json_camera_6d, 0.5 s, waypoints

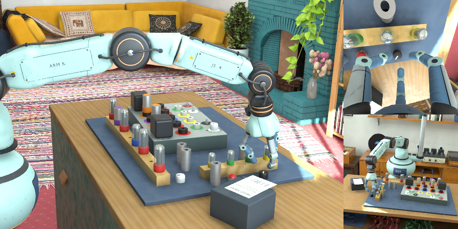R 265 127 1498, 13 89 44, 97 -2 -25, 43, tips 0 -30 146, 25 15 147, -25 15 147. Base. Camera 646, 1 -95 -31
{"arm": {"position": [0.265, 0.127, 1.498], "rotation": [0.210, -0.457, 0.864, 0.969, -0.023, -0.248], "gripper": 0.043, "thumb": [0.000, -0.030, 0.146], "index": [0.025, 0.015, 0.147], "middle": [-0.025, 0.015, 0.147]}, "base": [0.000, 0.000, 0.000]}

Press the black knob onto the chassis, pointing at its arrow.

{"arm": {"position": [0.265, 0.135, 1.500], "rotation": [0.211, -0.457, 0.864, 0.968, -0.026, -0.250], "gripper": 0.044, "thumb": [0.000, -0.030, 0.146], "index": [0.025, 0.015, 0.147], "middle": [-0.025, 0.015, 0.147]}, "base": [0.000, 0.000, -0.001]}
